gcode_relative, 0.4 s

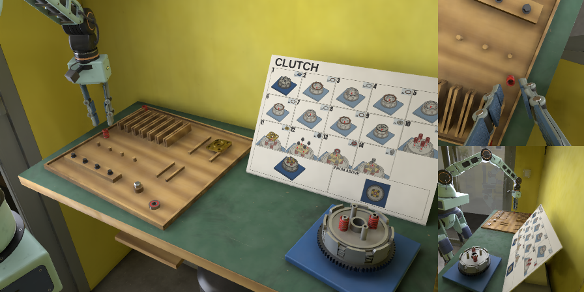R 482 419 73, 0 0 -100, -68 73 0, 31. Base. Camera 8 -545 610, 59 60 -54, 69 -72 -6

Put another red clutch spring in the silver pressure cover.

G91 G1 X-0.8 Y-1.0 Z-10.0
